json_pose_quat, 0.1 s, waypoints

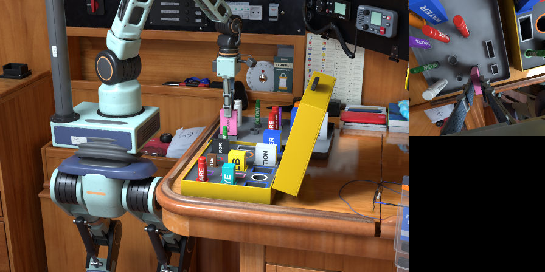R 210 -303 103, 0 0 -100, -100 0 0, 17. Base. Camera -1704 -760 720, 91 26 -34, 27 -96 -1
{"arm": {"position": [0.210, -0.303, 0.103], "rotation": [0.000, 0.709, -0.706, 0.000], "gripper": 0.017}, "base": [0.000, 0.000, 0.000]}

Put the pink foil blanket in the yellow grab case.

{"arm": {"position": [0.205, -0.322, 0.135], "rotation": [0.001, 0.709, -0.705, -0.002], "gripper": 0.014}}
